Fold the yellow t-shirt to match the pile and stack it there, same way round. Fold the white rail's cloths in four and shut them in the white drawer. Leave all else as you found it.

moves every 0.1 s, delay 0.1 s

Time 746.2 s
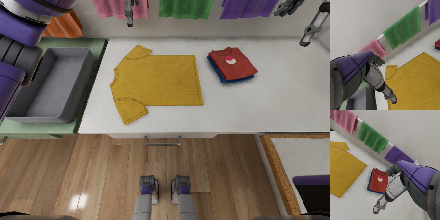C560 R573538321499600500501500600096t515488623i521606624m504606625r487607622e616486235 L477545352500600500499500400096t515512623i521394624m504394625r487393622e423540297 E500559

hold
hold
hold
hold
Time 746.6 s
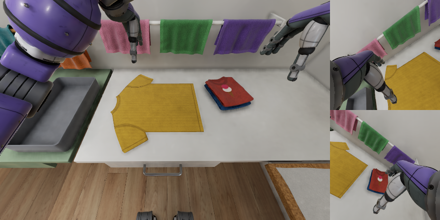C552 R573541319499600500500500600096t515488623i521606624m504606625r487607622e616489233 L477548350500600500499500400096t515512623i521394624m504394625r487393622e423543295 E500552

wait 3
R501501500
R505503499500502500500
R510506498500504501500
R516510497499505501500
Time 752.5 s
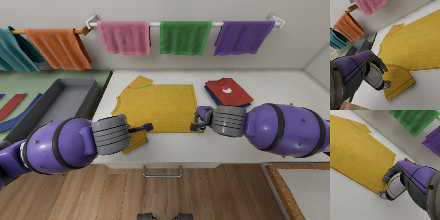C552 R536611315500600500500500600030t515525624i521569626m504569625r488570622e608556265 L463609300500600500547500412029t515475624i521431626m504431625r488430622e402573263 E500552

R499503500 L498512483500496500500e498503495
R499502500 L498510486500497500500e497498499
L499506491e498497501
hold
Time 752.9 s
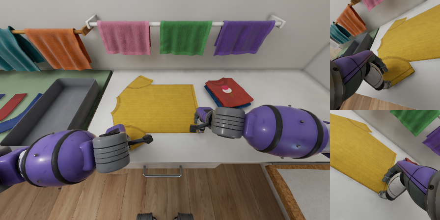C552 R535612315500600500500500600030t515525624i521569626m504569625r488570622e608556265 L462612295500600500550500414029t515475624i521431626m504431625r488430622e401572262 E500552

L500500500
hold
R500501500
R500504500 L500503500
R500507500 L500507500
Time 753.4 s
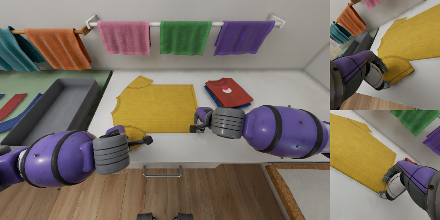C552 R535613315500600500500500600030t515525624i521569626m504569625r488570622e608556265 L462613295500600500550500414029t515475624i521431626m504431625r488430622e401572262 E500552

R500509500 L500509500
R501509500 L500508500
R500508500 L500507500
R500508500 L500507500
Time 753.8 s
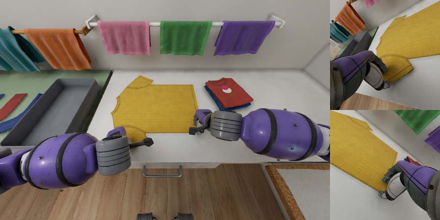C552 R536616315500600500500500600030t515525624i521569626m504569625r488570622e607558264 L462616295500600500550500414029t515475624i521431626m504431625r488430622e401573261 E500552

R500506500 L499506500
R500504500 L500504500
L500503500
L500503500
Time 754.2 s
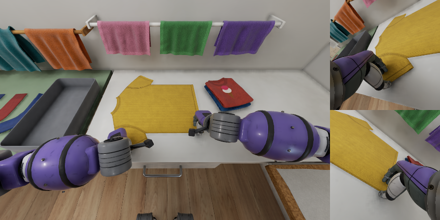C552 R535618315500600501500499600029t515525624i521568625m504569625r488570622e607559264 L462618295500600501550500414029t515475624i521431626m504431625r488430622e401574260 E500552

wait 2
Ri500502500m500501501
Lt500501500i500499500
Lm500499501
hold
Ri501502500m500502501
hold
L500502500
Ri500501501 Li501499500
Ri500501501 Lm499498501
hold
Li500499501
Rm500502501
Rt500503500i500498500m500498500r500497500 Lt500498500i500501500m500502500r500503500
R500504501t500505500i500495500m500495500r500495500 L500502501t500496500i500506500m500505500r500505500
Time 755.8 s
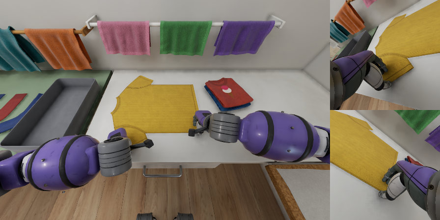C552 R535617315500600501500499600029t515525624i521569625m504569625r488570622e607559264 L462618296500600501550501414030t515476624i521431626m503431625r488430622e401574260 E500552

R500503502r500495500 L499502502t500496500r500505500
R500503501t500504500i500495500m500496500r500495500 L499502502t500496500i500505500m500505500r500505500
R500503501t500504500i500495500m500496500r500495500 L499503501t500496500i500506500m500505500r500505500
R500503501t500504500i500495500m500496500r500495500 L499502501t500496500i500506500m500505500r500505500
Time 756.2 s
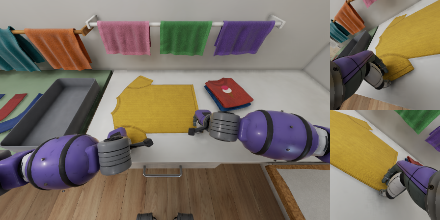C552 R535617316500600501500499600017t515531624i521563625m504563625r488563622e607559265 L462618296500600501550501414018t515471624i521438626m504438625r488438622e400573260 E500552

R501503501t500504500i500495500m500496500r500495500 L499502502t500496500i500506500m500505500r500505500
R501503501t500504500i500495500m500496500r500495500 L499503502t500496500i500506500m500505500r500505500
R501503502t500504500i500495500m500496500r500495500 L499502502t500496500i500506500m500505500r500505500
R500503502t500505500i500495500m500496500r500494500 L499502501t500496500i500506500m500505500r500505500
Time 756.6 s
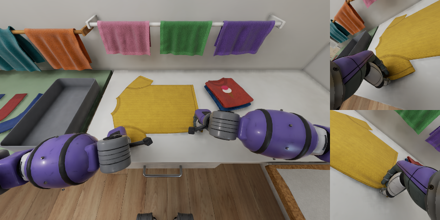C552 R535617317500600501500499600009t515534624i521558625m504558625r488557622e607559265 L461618297500600501550501414008t515467624i521444626m504443625r488443622e400573260 E500552

R500503502t500505500i500495500m500496500r500494500 L499503502t500495500i500507499m500505500r500505500
Rt500505500i500495500m500496500r500494500 Lt500495500i500507498m500505500r500505500
Rt500505499i500494499m500496500r500494500 L500502500t500494500m500505500r500506500
Rt500507499i500494498m500495500 Lt500497499i499503499
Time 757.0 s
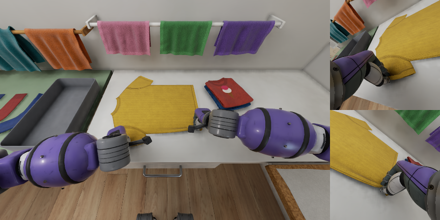C552 R535617318500600501500499600001t515537625i521553626m504553625r487549622e606559265 L461618298500600501550500414000t515464625i522450625m503449626r488450622e400573260 E500552

Rt500503499i500498499m500495500 Lt501482494i498510496m501504498
Rm500495500 Lt503468486i497519492m501508495
R500503499t500511496i499494498m500498498 Lt505459478i497524487m501511493
Rt502526490i498486495m500495497
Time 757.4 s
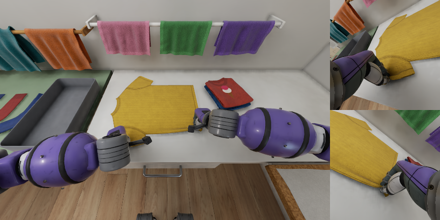C552 R535617318500600501500499600000t515536625i521552626m504550626r488547622e606559265 L461618298500600500550500413000t515463625i521451625m504452624r488453622e400573260 E500552

Rt505539481i498479490m501491494 Lt505460478
R501502499t506542477i498476488m501489494 Li496524487
Rt506542477
hold
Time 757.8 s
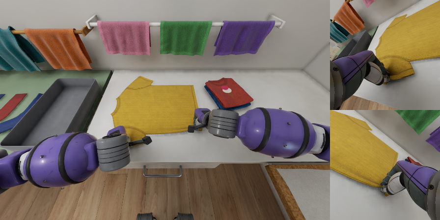C552 R535617318500600501500499600000t515538625i521552626m503550625r488547622e607559265 L461618298500600500550500413000t516462625i522450626m508452625r488453622e400573260 E500552

Rt505542477i498475487
hold
Ri497474487m502492496 L500501501
R500501500 L500497502500501500500
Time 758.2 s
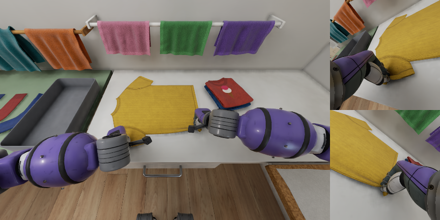C552 R535617318500600501500499600000t515539625i521553626m503547623r488547622e607559265 L461618298500600500550500413000t516462625i522450626m508452625r488453622e400573260 E500552

R500498501 L500491503500503500500
R500496501t505541477 L500486504499504500500
R501495502499500499500m502493496 L500484505499504501500
R501494502 L500483507500505501500
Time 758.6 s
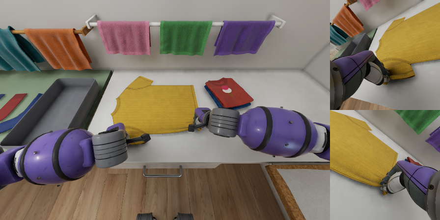C552 R536616318500600500500500600000t516542624i522554627m503545623r488547622e607558266 L461613299500600500546500411000t516462625i522450626m508452625r488453622e399570262 E500552

R500493503 L500481509500506500500
R500492503 L500480511500507500500
R500492505 L500481513500508500500
R500493506 L500480517500509500500e494483507
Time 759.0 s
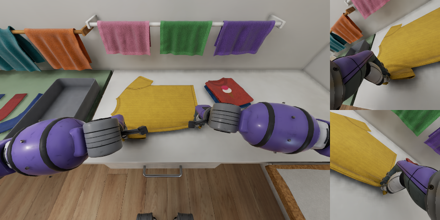C552 R536613320501600500500500600000t516543624i522555627m503545623r488547622e606557267 L461604304500600500537500407000t516462625i522450626m508452625r488453622e397566264 E500552

R500493506 L500481518500509500500e494483507
R500494507 L500484520500509500500e495485505
R500495507 L500487520500509500500
R500495508 L499489521500509499500
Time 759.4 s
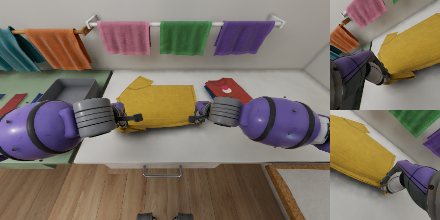C552 R536610323501600500500500600000t516543624i522555627m503545623r488547622e606556268 L461598312499600500524500403000t516462625i522450626m508452625r488453622e395560267 E500552

R500496508 L499491521500509499500
R500497507 L500493520500509500500
R499498507 L500493520500509500500
R500499507 L500495519500508500500
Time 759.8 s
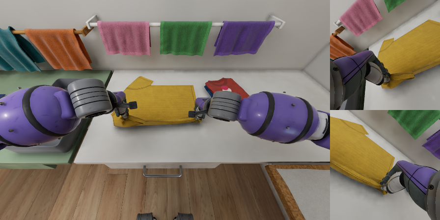C552 R535609326501600500500500600000t516543624i522555627m503545623r488547622e605555269 L461594322500600499509499400000t516462625i522450626m508452624r488453622e394556268 E500552

R500499507 L500496518501508500500
R500499505 L500498516501507500500
R500499504 L500499512500505500500
L500500507
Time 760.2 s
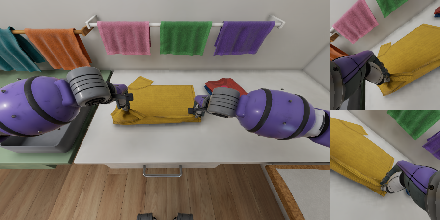C552 R536609328501600500500500600000t516543624i522555627m503545623r488547622e604555270 L461593328499600500501500400000t516461625i522450626m508452625r488453622e394555269 E500552

hold
L500500500
R500500500
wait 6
R500500502 L500500505500502500500
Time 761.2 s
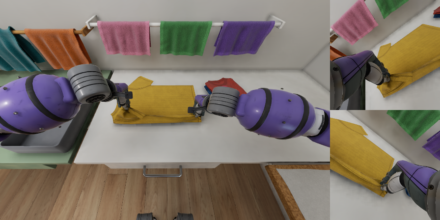C552 R536608328501600500500500600000t516543624i522555627m503545623r488547622e604555270 L461593328500600500500500400000t516461625i522450626m508452624r488453622e394555269 E500552

R500500504 L500501511500504500500
R500500505500500501500 L500502515500506500500
R500501505 L500502516500507500500
R500501506 L500503517500508500500e500496503
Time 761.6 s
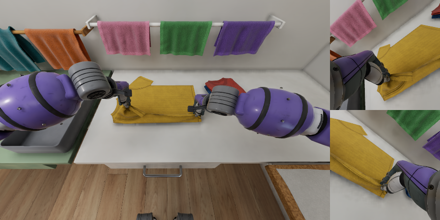C552 R536609330500600499500501600000t516543624i522555627m503545623r488547622e604555271 L461594334499600499492499400000t516461625i522450626m508451624r488453622e395555270 E500552

R500501506 L500505518501508499500
R500502507 L499506520501508499500
R500502507 L499507520500509500500
R500502507 L500508520500509500500
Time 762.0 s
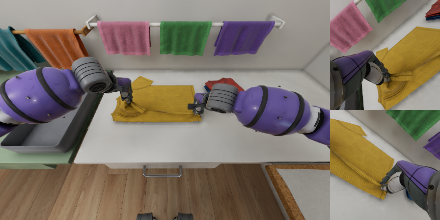C552 R535609333500600499500501600000t516543624i523555627m503545623r488547622e603555272 L461596342500600500480500402000t516461625i522450626m508452624r488453622e396554272 E500552

R500503507 L500510519501509500500
R500504507 L500513519501510500500
R500504506 L500515518500509500500
R500505505 L500516517500509500500
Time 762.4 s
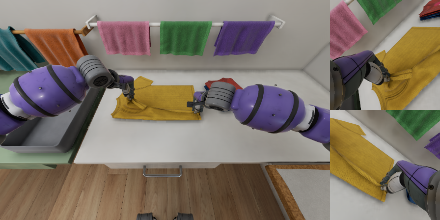C552 R535611336500600500500500600000t516543624i523555627m503545623r488547622e602556273 L461601350500600500467500406000t516461625i522450625m508451624r488453622e399555274 E500552

R500505505501500500500 L500517515500508500500
R500505505e499499503 L500517512500507500500
R500505504 L499516510500506500500
R500505503 L500516509501506500500
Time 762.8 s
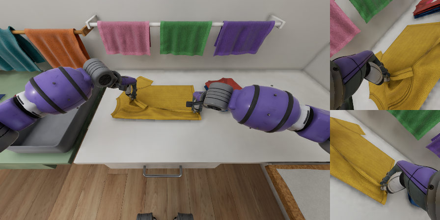C552 R535612338500600500500500600000t516543624i523555627m503545623r488547622e601556274 L461608356500600499457499410000t516461625i522450625m508451624r488453622e402557276 E500552

R500505502 L500515507501505500500
R500505502 L500514505500504500500e504501503
R500504502 L500511504500503500500
hold
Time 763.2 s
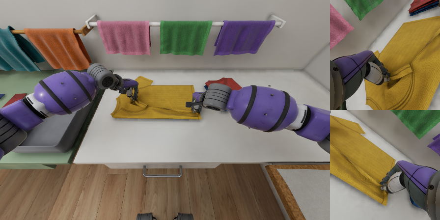C552 R535614339500600500500500600000t516543624i523555627m503545623r488547622e600557274 L461613358500600500451500413000t516461625i522450626m508451625r488453622e404558278 E500552

L500502500500501500500
hold
hold
R500500501t505538479 L500501501t504462479m497510495
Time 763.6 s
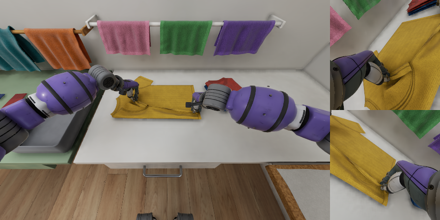C552 R535614339500600500500500600000t516543624i523555627m503545623r488547622e600557274 L461614358500600500450500413000t516461625i522450626m508451624r488453622e405558278 E500552

R500500502t503526487i497481492m501500499r500505500 Lt503473487i497514493m497504497r499494500
R500500503t500501497i498502499m501514502r499514501 L500501501t500497497i499495499m498491500r499487501
R500500503t499483500i499513499m500522503r499524502 L501500501t500516501i498481501m499485500r500479500
R500500503499500500500t499479500i499516499m500521502r500518500 L501500501t500520501i495479500m500481500r500485500
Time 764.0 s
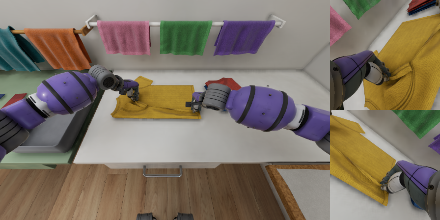C552 R535614340500600500500500600003t515540623i521558626m503558625r487560623e600557274 L461614359500600500450500413002t515461623i523445625m504443625r487440622e405558278 E500552

R500499503t500480501i500515498m501514500 L501500501t500518502i498483500r501491499
R500499503t500492500i500506499m501506500r501503498 L500500501t500507500i499493500r500495500
R500500503 L501500502t500501500m500499500
R500500506t500501500i500499500 L503500505i500501500r500498500
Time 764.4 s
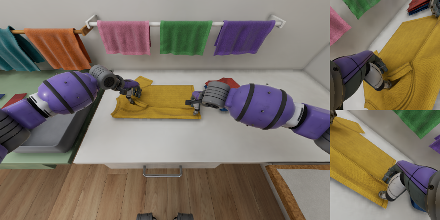C552 R535614341500600499500501600034t515522624i521572625m504571625r487570622e599557275 L461614359500600500450500413034t515477624i521429625m504429625r487430622e405558278 E500552

R500500510m500499500 L505500508
R500500513 L506500511
R500499514 L507499513
R500499515 L508499514
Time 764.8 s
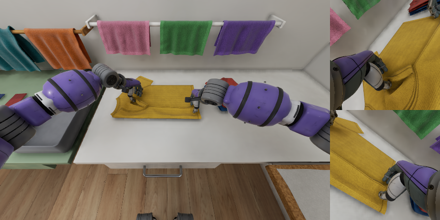C552 R535614345500600499500501600032t515523624i521571625m504570625r488571621e597556277 L463614363500600500450500413032t515477624i521430625m504430625r487429622e410559282 E500552

R500498515 L507498514
R500495515 L507495515
R500490515 L506492515
R500486514 L505488514
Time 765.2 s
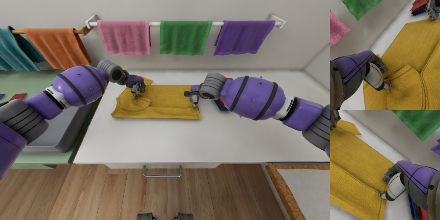C552 R535613352500600499500501600032t515523624i521571625m504570625r488571621e595556280 L467613369500600500450500413032t515477624i521430625m504430625r487429622e416558286 E500552

R500485511 L503485512
R500484509e498490505 L502483508
R500484507e499490505 L500485505
R500485505e499492504 L498485503
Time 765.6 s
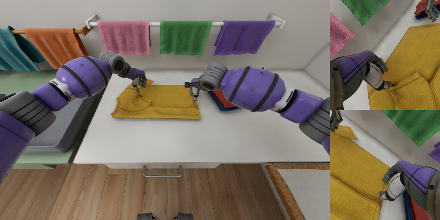C552 R535605357500600500500500600032t515523624i521571625m504570625r488571621e593552282 L468606374500600500450500413032t515477624i521430625m504430625r487429622e418555289 E500552

R500487504e500494503 L497486502
R500487503 L497485502
R500490501 L498490500
R500493501 L499493500
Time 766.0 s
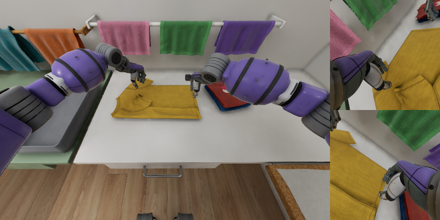C552 R535600358500600500500500600032t515523624i521571625m504570625r488571621e593550283 L467600374500600500450500413032t515477624i521430625m504430625r487429622e417552289 E500552

hold
hold
hold
R500500499
R501500498 L500500498 B501501500
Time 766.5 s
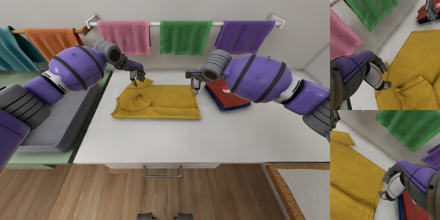C552 R535599358500600500500500600032t515523624i521571625m504570625r488571621e593549283 L467599374500600500450500413032t515477624i521430625m504430625r487429622e417552289 E500552

R502500496 L501500496 B503501500
R501500495 L501501495 B506501500
R502501493 L502501493 B508502500
R503501492 L504501492 B509503500
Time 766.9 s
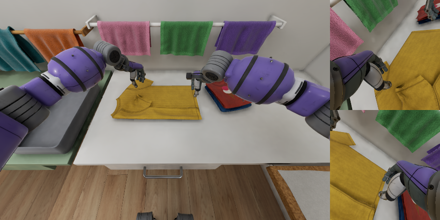C552 R536600355500600500500500600032t515523624i521571625m504570625r488571621e595550281 L467599372500600500450500413032t515477624i521430625m504430625r487429622e415552288 E500552

R503500490 L503501490 B510503501
R503499489 L503500488 B511503501
R504500487 L504500487 B513504500
R505500487 L505500487e492498495 B514504500
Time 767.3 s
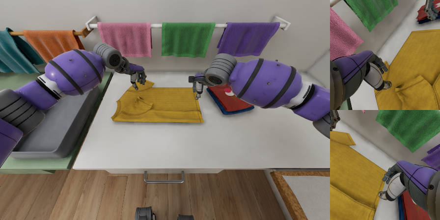C552 R538599350500600500500500600032t515523624i521571625m504570625r488571621e598550279 L469600367500600500450500413032t515477624i521430625m504430625r487429622e413553285 E500552

R505500485 L504500486 B515504500
R504500485 L505500486 B515504501
R505501484 L505501484 B515505501
R505500485 L505500485 B515505501
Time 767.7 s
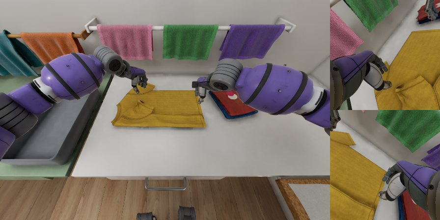C552 R539600345500600500500500600032t515523624i521571625m504570625r488571621e602550275 L471600361500600500450500413032t515477624i521430625m504430625r487429622e409554284 E500552

R505500484 L505500484 B516505500
R505500485 L505500485 B516504500
R505501485 L505500486 B515504500
R505500485500501500500 L505500485 B515504501
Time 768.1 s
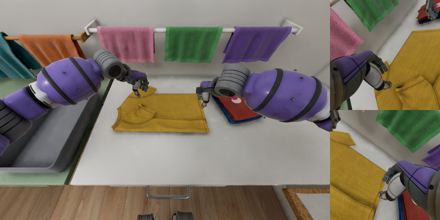C552 R542600337500600500500500600032t515523624i521571625m504570625r488571621e606550270 L473600354500600500450500413032t515477624i521430625m504430625r487429622e407554281 E500552

R504500486e508495493 L504500486 B514504501
R503500487 L504500488 B513504500
R503500489 L504500489 B511503500
R504499490 L503500490 B510503500
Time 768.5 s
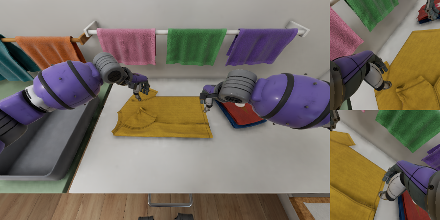C552 R543600332500600500501500600032t515523624i521571625m504570625r488571621e609548268 L475600349500600500450500413032t515477624i521430625m504430625r487429622e405555280 E500552

R503499491 L503500491 B509502501
R502500493 L502500493 B507502500
R501501495 L501500495 B505502500
R501500496 L501499496 B504501500
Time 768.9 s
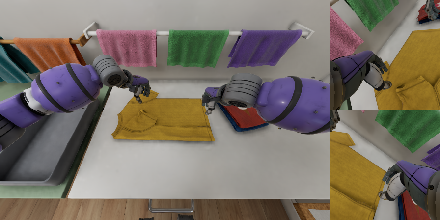C552 R544600329500600500501500600032t515523624i521571625m504570625r488571621e611548266 L475600346500600500450500413032t515477624i521430625m504430625r487429622e404556278 E500552

L501499498
R501500499
hold
hold
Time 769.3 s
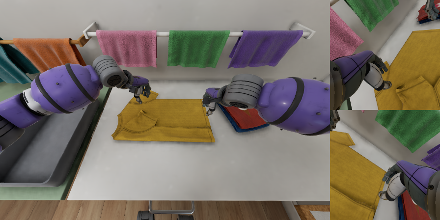C552 R545599329500600500501500600032t515523624i521571625m504570625r488571621e611548266 L476600346500600500450500413032t515477624i521430625m504430625r487429622e404556279 E500552

hold
hold
L500500500
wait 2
R500502504 L500503504
R500505508 L499506509
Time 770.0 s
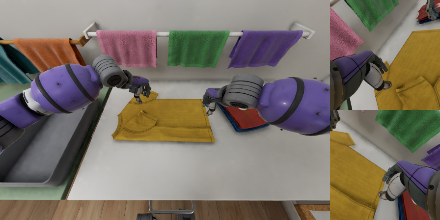C552 R545600329500600500501500600032t515523624i521571625m504570625r488571621e611548266 L476600346500600500450500413032t515477624i521430625m504430625r487429622e404556279 E500552

R500507511 L499508512
R500508513 L498509514500501500500
R501509515 L499510516
R501509517 L499510518
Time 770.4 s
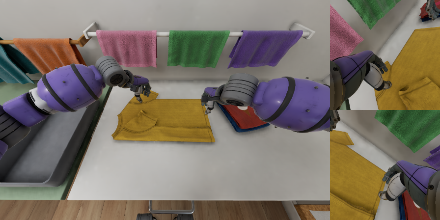C552 R545603334500600499501501600032t515523624i521571625m504570625r488571621e609549268 L475603351500600500449500414032t515477624i521430625m504430625r487429622e407557281 E500552

R500509518 L499510520
R501510519 L498510521500501500500
R500510519 L498510522
R501510520 L498510522
